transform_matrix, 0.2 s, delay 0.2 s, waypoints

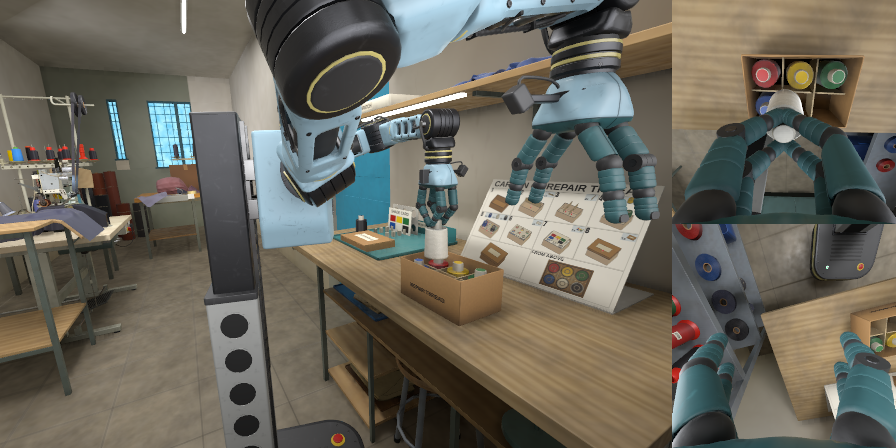R 335 -442 295, 0 0 -100, 0 100 0, 112, tips 19 -66 131, 19 66 131, -19 66 131, -19 -66 131. L 372 -78 202, 0 2 -100, 25 -97 -2, 0, tips 19 3 130, 19 -6 131, -19 -5 131, -19 5 131. Base. Camera -2 -739 354, 19 96 -20, 98 -20 -5
right matrix: -1.000 -0.001 -0.003 0.335 -0.001 1.000 0.000 -0.442 0.003 0.000 -1.000 0.295; gripper: 0.112; thumb: 0.019 -0.066 0.131; index: 0.019 0.066 0.131; middle: -0.019 0.066 0.131; ring: -0.019 -0.066 0.131
left matrix: 0.968 0.252 0.002 0.372 0.252 -0.968 0.017 -0.078 0.006 -0.016 -1.000 0.202; gripper: 0.000; thumb: 0.019 0.003 0.130; index: 0.019 -0.006 0.131; middle: -0.019 -0.005 0.131; ring: -0.019 0.005 0.131
base: 0.000 0.000 0.000

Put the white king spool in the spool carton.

right matrix: -1.000 -0.001 -0.001 0.335 -0.001 1.000 0.001 -0.441 0.001 0.001 -1.000 0.295
left matrix: 0.968 0.252 0.002 0.362 0.252 -0.968 -0.003 -0.110 0.001 0.003 -1.000 0.201; thumb: 0.018 -0.021 0.114; index: 0.019 0.030 0.103; middle: -0.019 0.031 0.102; ring: -0.019 -0.031 0.102
